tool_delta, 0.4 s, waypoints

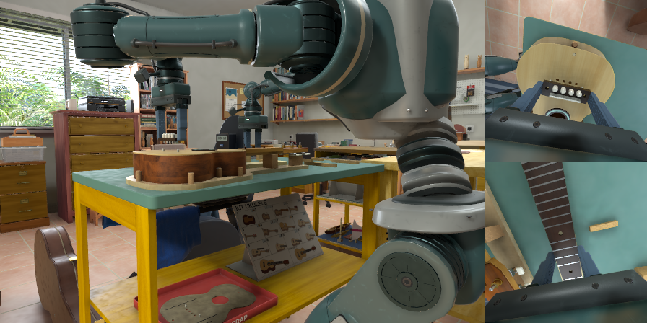R 36 56 1205, -1 100 -1, -67 0 74, 43. L -175 4 812, 0 100 0, -67 0 74, 85. Base. Camera 962, 0 8 100, 100 0 0

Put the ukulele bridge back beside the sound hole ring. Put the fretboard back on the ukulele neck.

R531466446500500500497 L500500500500500500494 B500500500
